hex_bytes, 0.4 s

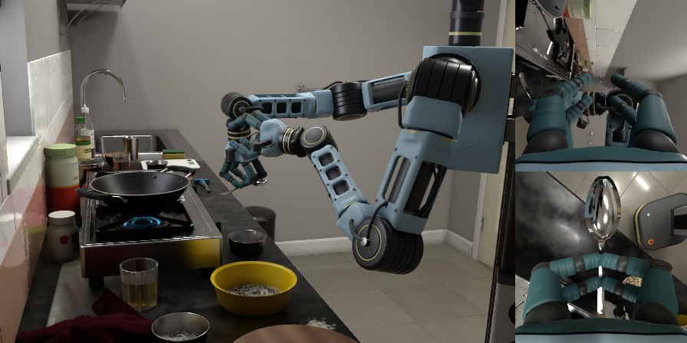R -27 371 1420, 10 99 14, 79 0 -61, 0, tips 19 -5 107, 19 5 107, -19 6 108, -19 -7 109. L -39 205 1299, -79 0 62, -5 -100 -7, 25, tips 18 21 131, 19 -21 131, -19 -21 131, -19 21 131. Camera 493, 0 22 97, 100 -2 0

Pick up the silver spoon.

8277F970E800800800FFF8008008008008008008008008008008008007EA8EF805800800800C66800800800800800800800800800800800800
